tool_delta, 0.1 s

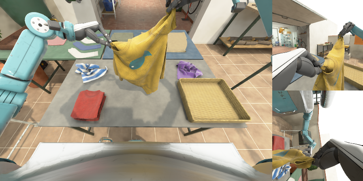R 113 94 399, -64 66 39, -74 -41 -53, 0, tips 15 38 125, 22 48 125, 5 48 125. L -115 222 397, 74 65 -16, -44 30 -85, 0, tips 13 -46 123, 22 -49 125, 4 -44 124. Base. Head 0 56. Camera 1432, 0 83 56, 100 0 0

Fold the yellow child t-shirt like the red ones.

R496476509505499514500t505538479i495474485m500487492 L501479494507490502500t507467480i495527486m501511493 E500499
